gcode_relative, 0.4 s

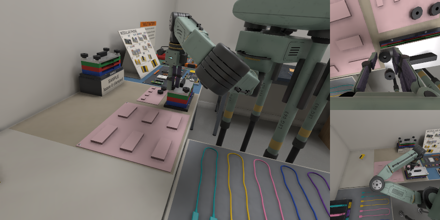R 453 -192 106, 0 0 -100, -84 -54 0, 40. Base. Camera 867 466 381, -45 -76 -46, -88 47 9

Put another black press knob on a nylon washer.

G91 G1 X0.1 Y-1.1 Z13.9 A0.0 B0.0 C5.7 S42.8
